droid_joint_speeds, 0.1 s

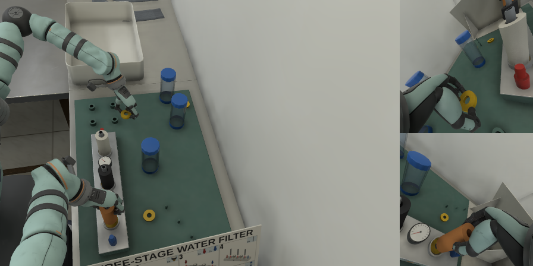R joints 146 58 -103 136 117 -94 150, 404 -93 167, 0 0 -100, 95 -30 0, 32, tips 13 16 104, 18 60 106, 3 61 105. L joints 106 97 -101 113 132 -45 -4, 492 281 79, -10 -11 -99, -74 67 0, 21, tips 14 -16 90, 14 -61 92, 5 -37 56. Torso joints 169. Base. Camera 459 -421 985, 25 52 -81, 96 -25 14

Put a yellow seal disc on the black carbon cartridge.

[-0.18, -0.13, -0.11, 0.11, -0.33, 0.07, 0.26, 0.79, -0.007, -0.022, 0.006, 0.005, 0.012, 0.005, 0.000, 0.000, 0.000, 0.38, -0.22, 0.19, 0.27, -0.20, -0.26, 0.82, 0.93, 0.000, -0.011, -0.001, 0.003, 0.017, -0.002, 0.000, 0.000, 0.000, 0.000, 0.000, 0.000, 0.00]
